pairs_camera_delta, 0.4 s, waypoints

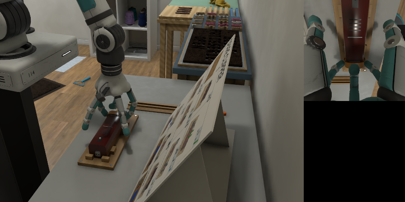R -116 46 932, 0 87 50, -40 -45 80, 97, tips 0 -112 135, 100 -32 139, 21 31 147, 12 -17 94, -35 -11 147. Base. Camera 1364, 0 -87 -50

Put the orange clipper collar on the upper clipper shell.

position x=+0 y=+0 z=+0 grip=+3 index index_x=+0 index_y=+0 index_z=+0 middle middle_x=+3 middle_y=+4 middle_z=+0 ring ring_x=+0 ring_y=+0 ring_z=+0 little little_x=-4 little_y=-1 little_z=+0 | base forward=+0 left=+0 turn_left=+0.0
